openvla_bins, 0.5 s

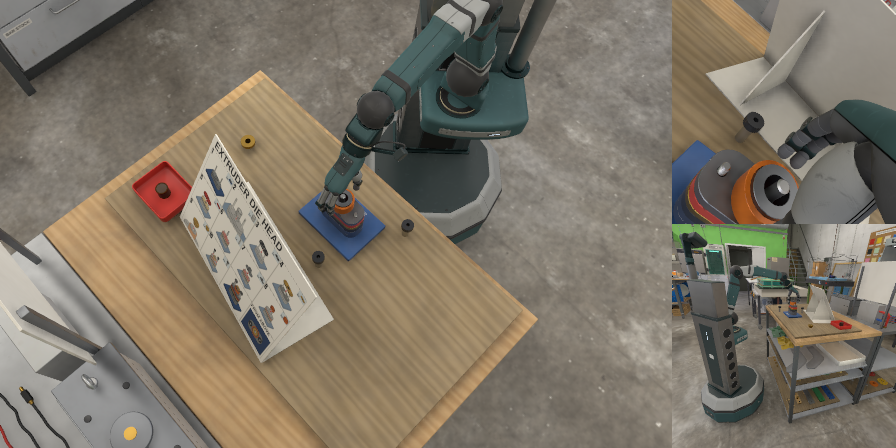R 16 -60 1320, 3 44 90, -72 63 -28, 71, tips 15 4 124, 21 89 126, 4 90 125. Base. Camera 2137, 1 -39 -92

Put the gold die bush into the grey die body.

128 117 102 128 128 128 187 128 128 128 128 128 128 128 128 128 128 128 128
